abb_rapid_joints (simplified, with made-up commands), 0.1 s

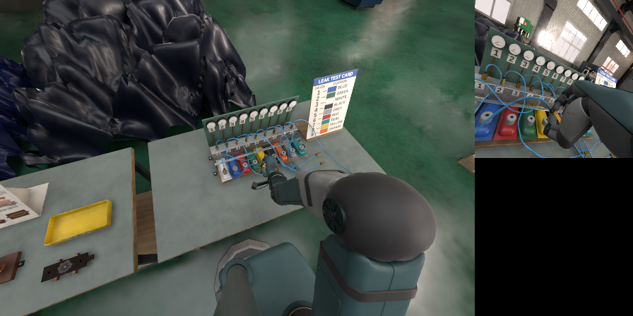R joints -73 35 130 -44 19, 193 522 966, -8 42 -90, 51 79 33, 3, tips 17 35 107, 19 59 107, 6 45 63. Torso joints 708. Base. Head 70 60. Camera -37 236 1643, 17 47 -87, 94 -34 0
MoveAbsJ [-73.0,35.5,129.9,-43.7,19.0], v10, fine, tool0;
g_MoveTo 2.6;
Set_thumb [17.4,34.6,106.5];
Set_index [19.0,59.1,106.8];
Set_middle [6.5,45.2,62.8];
Set_torso [708.3];
Set_base [0.0,0.0,0.0];
Set_head [70.3,60.0];

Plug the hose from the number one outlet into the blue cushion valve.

MoveAbsJ [-75.0,37.5,130.4,-49.8,28.6], v300, fine, tool0;
g_MoveTo 0.0;
Set_thumb [19.1,44.6,101.5];
Set_index [20.0,51.2,102.8];
Set_middle [6.5,45.2,62.9];
